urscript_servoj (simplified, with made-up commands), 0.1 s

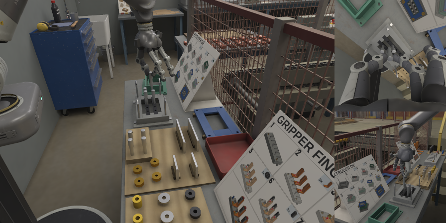R joints -3 31 22 96 -35 66 71, 600 178 1048, 2 -5 -100, 53 -84 5, 10, tips 0 -18 175, 30 95 176, 0 15 178, -30 94 176. Torso joints 816. Base. Camera 340 -745 1427, 29 80 -53, 93 -36 -4
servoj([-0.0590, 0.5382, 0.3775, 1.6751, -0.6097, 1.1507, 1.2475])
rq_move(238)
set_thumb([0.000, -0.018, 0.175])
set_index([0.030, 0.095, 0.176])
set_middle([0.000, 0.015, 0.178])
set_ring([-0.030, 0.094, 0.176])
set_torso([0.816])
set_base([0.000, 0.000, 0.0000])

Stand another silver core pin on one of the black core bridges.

servoj([-0.0766, 0.5890, 0.3610, 1.6947, -0.6066, 1.0575, 1.3020])
rq_move(255)
set_thumb([0.000, -0.007, 0.170])
set_index([0.030, 0.096, 0.176])
set_middle([0.000, -0.003, 0.170])
set_ring([-0.030, 0.095, 0.176])
set_base([0.000, 0.000, -0.0001])
